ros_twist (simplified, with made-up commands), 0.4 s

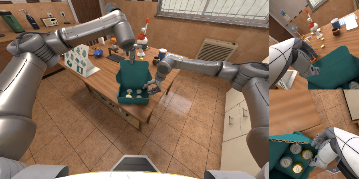R 582 -77 107, 7 73 -68, -1 -68 -73, 42, tips 14 21 134, 25 80 136, 7 79 135, -11 43 72. L 687 32 284, 18 0 -98, -98 4 -18, 33, tips 15 -26 134, 26 -75 136, 7 -75 135, -11 -43 71. Base. Head 1 47. Camera 133 2 590, 68 2 -73, 2 -100 0

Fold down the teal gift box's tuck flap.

right_twist: {linear: {x: 0.000, y: 0.000, z: 0.000}, angular: {x: 0.00, y: 0.00, z: 0.00}}
right_gripper: {position: 0.062}
right_thumb: {thumb_x: 0.000, thumb_y: 0.000, thumb_z: 0.000}
right_index: {index_x: 0.000, index_y: 0.000, index_z: 0.000}
right_middle: {middle_x: 0.000, middle_y: 0.010, middle_z: -0.002}
right_ring: {ring_x: 0.000, ring_y: 0.000, ring_z: 0.000}
left_twist: {linear: {x: 0.000, y: 0.001, z: -0.013}, angular: {x: 0.00, y: 0.00, z: 0.00}}
left_gripper: {position: 0.033}
left_thumb: {thumb_x: 0.000, thumb_y: 0.000, thumb_z: 0.000}
left_index: {index_x: 0.000, index_y: 0.000, index_z: 0.000}
left_middle: {middle_x: 0.000, middle_y: 0.000, middle_z: 0.000}
left_ring: {ring_x: 0.000, ring_y: 0.000, ring_z: 0.000}
cmd_vel: {linear: {x: 0.000, y: 0.000}, angular: {z: 0.000}}
head: {pan: 0.00, tilt: 0.00}
